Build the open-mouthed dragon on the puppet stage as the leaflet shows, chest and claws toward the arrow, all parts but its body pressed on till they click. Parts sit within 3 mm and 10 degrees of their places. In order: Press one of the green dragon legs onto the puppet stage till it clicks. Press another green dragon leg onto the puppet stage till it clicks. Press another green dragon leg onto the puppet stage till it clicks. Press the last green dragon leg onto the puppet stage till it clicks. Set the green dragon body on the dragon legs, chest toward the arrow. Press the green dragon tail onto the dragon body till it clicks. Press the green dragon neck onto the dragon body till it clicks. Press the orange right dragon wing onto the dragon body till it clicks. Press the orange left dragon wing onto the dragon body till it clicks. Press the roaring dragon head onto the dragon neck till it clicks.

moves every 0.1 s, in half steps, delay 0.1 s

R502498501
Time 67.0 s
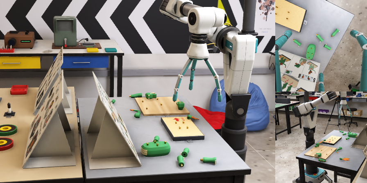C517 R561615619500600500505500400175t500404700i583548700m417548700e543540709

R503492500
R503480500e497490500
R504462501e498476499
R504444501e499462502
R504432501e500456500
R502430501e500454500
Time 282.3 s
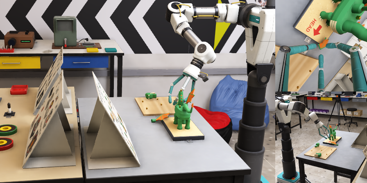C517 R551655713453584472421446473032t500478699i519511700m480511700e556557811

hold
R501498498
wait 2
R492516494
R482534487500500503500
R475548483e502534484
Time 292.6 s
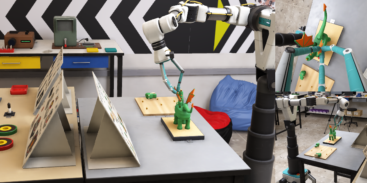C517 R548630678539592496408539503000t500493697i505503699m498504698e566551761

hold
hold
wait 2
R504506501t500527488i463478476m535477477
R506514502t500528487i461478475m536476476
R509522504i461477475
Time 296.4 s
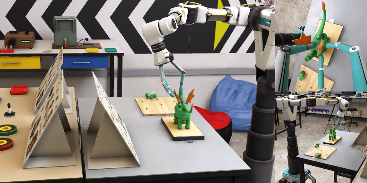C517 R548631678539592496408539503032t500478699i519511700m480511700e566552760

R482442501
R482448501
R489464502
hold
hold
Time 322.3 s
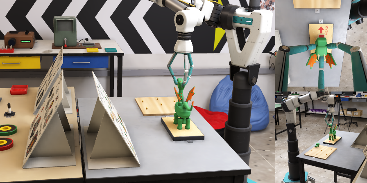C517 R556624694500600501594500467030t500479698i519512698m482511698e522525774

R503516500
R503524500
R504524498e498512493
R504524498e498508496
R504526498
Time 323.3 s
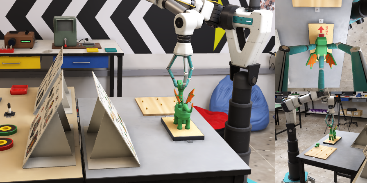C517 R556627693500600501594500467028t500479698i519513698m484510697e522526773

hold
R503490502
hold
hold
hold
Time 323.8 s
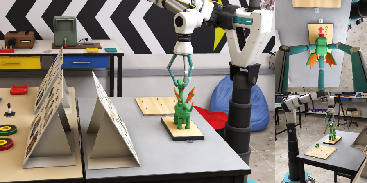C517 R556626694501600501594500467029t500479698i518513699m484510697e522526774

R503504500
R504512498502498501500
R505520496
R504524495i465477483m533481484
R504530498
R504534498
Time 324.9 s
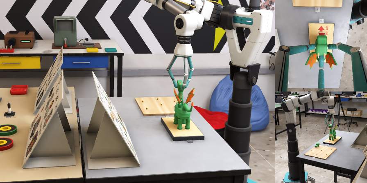C517 R556628693500600502595500467026t500479698i518513698m487508695e522527772

Re500494507
hold
hold
hold
R504502501500500503500
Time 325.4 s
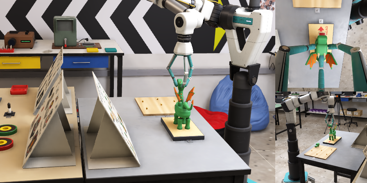C517 R556627694500600502595500467026t500480698i518514698m487508695e522526773

R504506501
R504508501500498503500
R503504500500498503500
hold
Rm529483487
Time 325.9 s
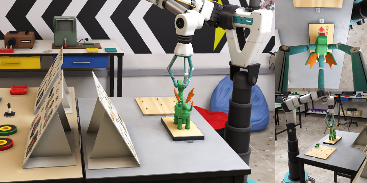C517 R556628694499600501595501468026t500480698i518514698m487508695e522526773

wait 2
R503498502
hold
R501498498
R502498494501498498500
R502498491502498497500
R502498491504496495500
hold
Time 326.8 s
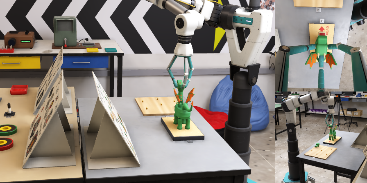C517 R556628693500600502595501469026t500480698i518514698m487508695e522527772

Ri467476484m530484487
hold
hold
hold
hold
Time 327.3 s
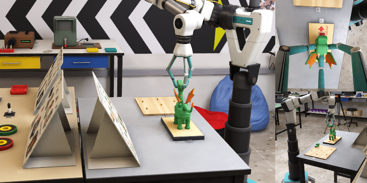C517 R556628692501600503595500470026t500480698i518514698m487508695e522527771

R503500500
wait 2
R503500500t500526491i467475484m530483486
Rt500520494i474481489m523487490
Rt500507498i491493497m508496497
Rt500499500i500501500m500500501
Rt500499500i501501500m499501500
Rt500499500i501501500m499501500
R503500500t500498500i501500500m499501500
Rt500494500i505502500m493503501
Rt500493501i507501500m490505502
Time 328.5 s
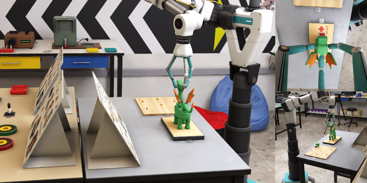C517 R555628692501600503595500470033t500476698i520516699m484510696e522527771

Ri505500500m490505502
Rt500497501m494503502
Ri501499501
hold
hold
hold
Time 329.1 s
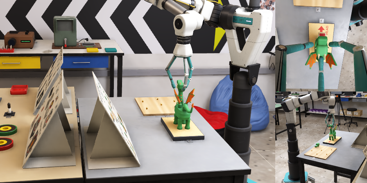C517 R555628692501600503595500470050t500469699i527516700m473516699e522527771

R503496500
R503484500
R503468500
R503446500
R504426501e511462516
R503406500
R504394501
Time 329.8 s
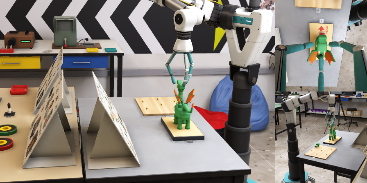C517 R555620692501600503595500470049t500469699i527516700m473516699e523522773

R504402501
R504418501
R503448500
hold
hold
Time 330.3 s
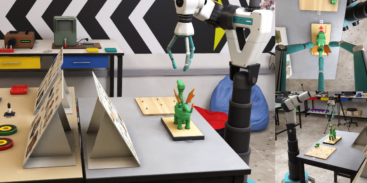C517 R555603692501600503595500470049t500469699i527516700m473516699e525516776

hold
hold
hold
hold
hold
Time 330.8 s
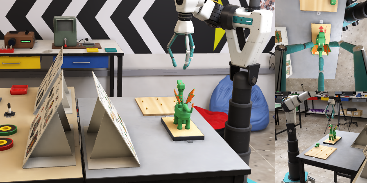C517 R555603692501600503595500470049t500469699i527516700m473516699e525516776

hold
hold
hold
hold
hold
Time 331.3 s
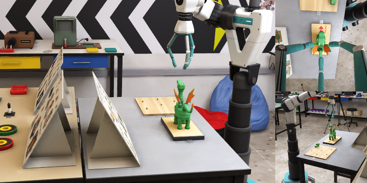C517 R555603692501600503595500470049t500469699i527516700m473516699e525516776

done
